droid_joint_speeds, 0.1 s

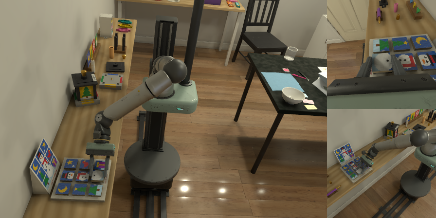R joints -10 59 -55 108 -51 -61 -118, 647 -255 881, 81 0 -58, 0 -100 0, 46. Torso joints 493. Base. Camera 1343 -91 1799, -78 7 -63, 1 100 10

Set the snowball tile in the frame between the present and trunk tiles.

[0.01, 0.03, 0.03, 0.01, 0.05, -0.01, -0.04, 0.69, 0.000, 0.000, 0.000, 0.00]
